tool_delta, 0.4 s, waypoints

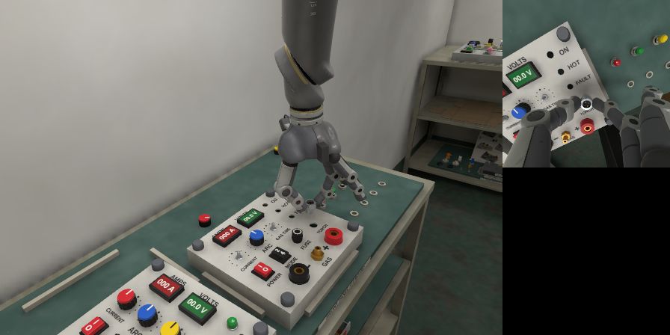R 101 400 590, 7 100 3, 94 -8 33, 17, tips 0 -21 175, 30 105 172, 0 20 178, -30 100 175. Base. Camera 501, -2 48 88, 100 5 0

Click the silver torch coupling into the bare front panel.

R475494506499499496485t500517493i500504497m500474489r500500500 B500500500
